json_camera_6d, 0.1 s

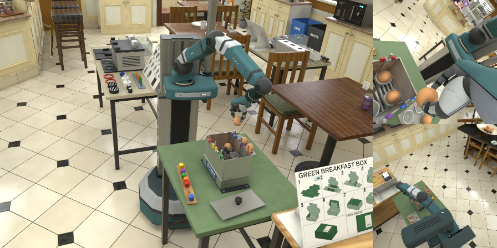R 250 -31 1571, 3 82 57, -68 -40 62, 18, tips 15 24 124, 16 70 125, 7 45 63. Base. Camera 1033, 5 -86 -51
{"arm": {"position": [0.250, -0.031, 1.571], "rotation": [-0.737, 0.404, -0.542, -0.676, -0.401, 0.619], "gripper": 0.018, "thumb": [0.015, 0.024, 0.124], "index": [0.016, 0.070, 0.125], "middle": [0.007, 0.045, 0.063]}, "base": [0.000, 0.000, 0.000]}

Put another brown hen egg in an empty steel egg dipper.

{"arm": {"position": [0.243, -0.013, 1.524], "rotation": [-0.782, 0.376, -0.498, -0.623, -0.422, 0.659], "gripper": 0.003, "thumb": [0.017, 0.034, 0.122], "index": [0.017, 0.060, 0.123], "middle": [0.007, 0.045, 0.063]}, "base": [0.000, 0.000, 0.001]}
